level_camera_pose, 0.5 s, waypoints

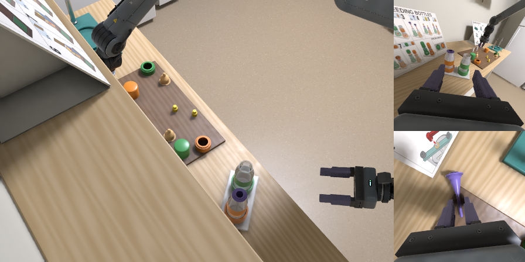R -324 1164 895, -33 94 7, 21 0 98, 25. L 340 1016 495, -96 21 17, 18 0 98, 66. Base. Camera 1197, 1 84 54, 100 -1 0
R419791474467594507521500598025 L585754374404521517518500598066 B500500500

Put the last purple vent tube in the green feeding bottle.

R418792474467594507521500598022
